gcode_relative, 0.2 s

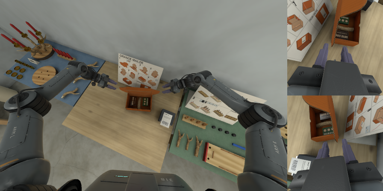R 547 -143 223, 1 68 -73, 100 -3 -1, 38. L 557 257 223, -3 -68 -73, -100 3 1, 37. Base. Camera 216 3 920, 36 2 -93, 6 -100 0

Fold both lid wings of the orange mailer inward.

T1 G91 G1 X-0.6 Y13.6 Z-14.2 A-0.2 B-3.4 C0.0 S37.5
T2 G91 G1 X-2.1 Y-12.5 Z-14.3 A-0.3 B-3.6 C0.0 S36.8
